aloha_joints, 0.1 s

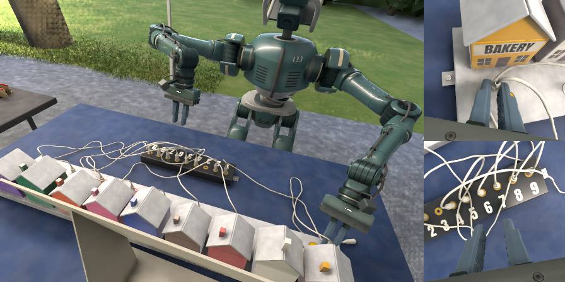R joints 117 61 -108 109 93 -85 57, 466 -296 172, 21 -5 -98, -17 -99 1, 24. L joints 85 37 -97 68 76 -37 20, 705 216 59, 65 -22 -73, -33 -94 0, 10. Torso joints 259. Base. Camera 1067 -26 597, -77 -19 -62, -29 96 7
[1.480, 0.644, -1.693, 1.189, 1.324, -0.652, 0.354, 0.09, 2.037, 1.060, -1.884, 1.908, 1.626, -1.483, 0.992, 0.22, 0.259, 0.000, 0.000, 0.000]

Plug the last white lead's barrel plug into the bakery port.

[1.470, 0.630, -1.677, 1.127, 1.374, -0.649, 0.277, 0.00, 2.037, 1.061, -1.884, 1.908, 1.626, -1.482, 0.992, 0.22, 0.259, 0.000, 0.000, 0.000]
